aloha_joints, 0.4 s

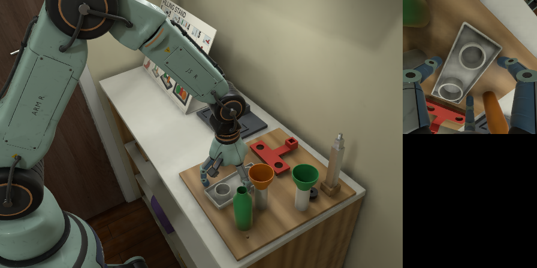R joints 9 23 114 3 34 -106, 415 -67 29, -1 0 -100, -8 100 0, 113, tips 0 -65 147, 56 32 147, -56 32 147. Torso joints 213. Base. Camera 115 -603 714, 31 70 -65, 87 -48 -11
[0.152, 0.403, 1.984, 0.052, 0.585, -1.841, 0.80, 0.000, -0.065, 0.147, 0.056, 0.032, 0.147, -0.056, 0.032, 0.147, 0.213, 0.000, 0.000, 0.000]

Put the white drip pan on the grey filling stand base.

[0.152, 0.403, 1.987, 0.052, 0.577, -1.842, 0.74, 0.000, -0.058, 0.147, 0.051, 0.029, 0.147, -0.051, 0.029, 0.147, 0.213, 0.000, 0.000, 0.000]
